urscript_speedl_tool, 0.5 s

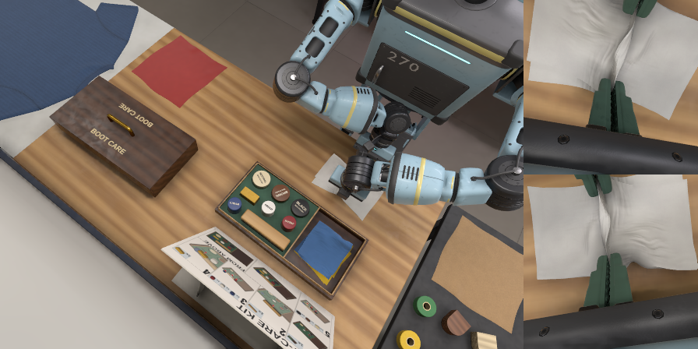R 366 929 451, -25 90 -36, -82 0 57, 2. L 311 930 379, 12 98 16, 83 -1 -56, 3. Base. Camera 969, 5 91 42, 100 -6 0

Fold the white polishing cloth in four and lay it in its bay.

speedl(in_tool([0.021, 0.000, -0.042, 0.00, 0.00, 0.00]), a=5) # right
rq_move(255) # right
speedl(in_tool([0.010, 0.001, -0.048, 0.00, 0.00, 0.00]), a=5) # left
rq_move(241) # left
set_base([0.000, 0.000, 0.000])
